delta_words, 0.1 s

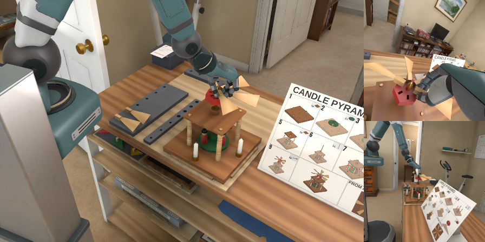R 114 582 851, -3 98 20, 99 0 12, 8, tips 15 35 124, 24 57 125, 6 59 125. Base. Camera 843, 0 63 78, 100 1 0

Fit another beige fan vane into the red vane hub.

R right 3 down 2 away 2 tipnear 4 ccw 6 tipright 1 close 8t500504499i499496499m500497499 B500500500
